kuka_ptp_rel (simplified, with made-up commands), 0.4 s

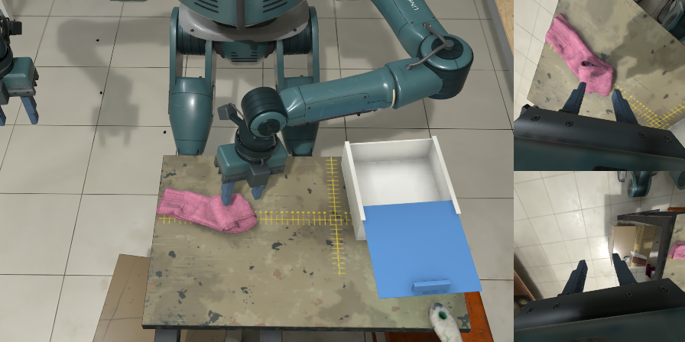R joints 88 87 -73 119 -83 103 -151, 343 -395 160, 1 -1 -100, -7 100 -1, 46. L joints 88 22 -91 99 -94 77 -82, 449 1 68, 7 -19 -98, -35 91 -20, 48. Torso joints 251. Base. Camera 1075 28 994, -59 0 -81, 0 100 0

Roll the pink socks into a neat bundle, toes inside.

L: PTP_REL {A1 -3.86, A2 -0.55, A3 -2.54, A4 -0.03, A5 -4.54, A6 -3.77, A7 2.30}
L: GRIP(64.0)
